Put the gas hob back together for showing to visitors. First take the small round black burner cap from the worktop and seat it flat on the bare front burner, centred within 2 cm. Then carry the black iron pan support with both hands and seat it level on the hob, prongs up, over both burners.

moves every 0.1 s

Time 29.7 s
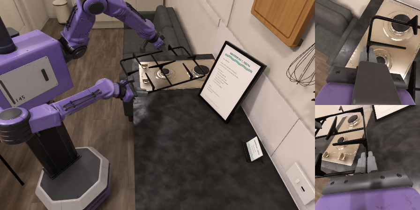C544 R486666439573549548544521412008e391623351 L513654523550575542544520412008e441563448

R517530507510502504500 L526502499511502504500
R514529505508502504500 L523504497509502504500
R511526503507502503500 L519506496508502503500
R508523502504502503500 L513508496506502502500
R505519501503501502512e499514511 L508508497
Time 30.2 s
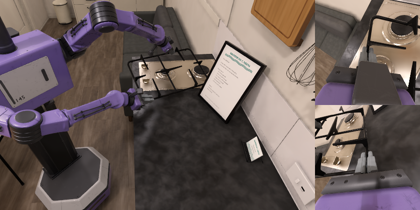C544 R493678442572546552540534415008e392633359 L522657523546572551540534415008e450575439

Re499509506
R499504499500501501509 L500501498
R498496496
R496490493500500500505
R493482488
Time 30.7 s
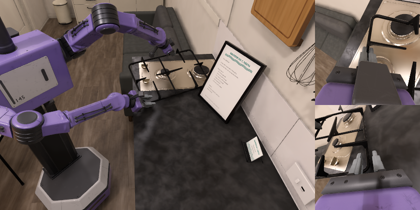C544 R493680442571547552539536415030e392634359 L523659523547572551539535415008e451576439

R489475484500500500507 L501498499
R485470478 L508499502
R479468474500500500506 L517499505499500499500
R472469470 L526500508499501499500
R466470467500500500507 L532500510
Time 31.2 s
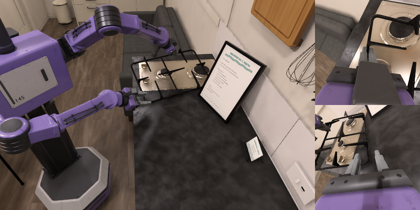C544 R486668433572547552539536415043e388628345 L528659524547572550538535414008e454579441

R461471464 L534499509500503498500
R459471463500500500507 L534498509500504498500e518518513
R458472462 L534497509501505498500e517516517
R458473463500499501503 L534496510501505498500
R459473463 L534498512500507498500
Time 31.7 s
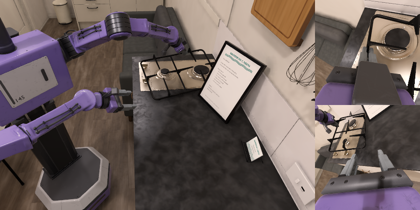C544 R471658419572546552538535415060e376621325 L541660527550573547533534412008e461586447

R462475466 L533499514499508498500
R469480473 L530503516497511498500
R478486482 L526507518495512497500
R487493490 L520515518492512496500
L514521517489511496500e503503557
